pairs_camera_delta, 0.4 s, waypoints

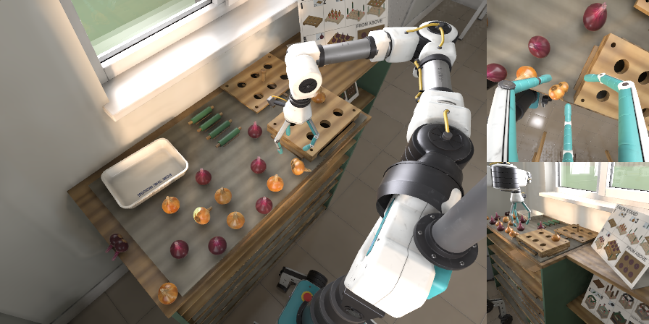R 159 -60 1075, 1 55 83, 79 -52 33, 78, tips 0 -46 200, 39 23 199, -39 23 199. Base. Camera 969, -1 -56 -83

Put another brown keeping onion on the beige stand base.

position x=-55 y=+92 z=-60 rotation rx=-0.2 ry=+6.8 rz=+9.9 grip=+1 thumb thumb_x=+0 thumb_y=+0 thumb_z=+0 index index_x=+0 index_y=+0 index_z=+0 middle middle_x=+0 middle_y=+0 middle_z=+0 | base forward=+0 left=+0 turn_left=+0.0
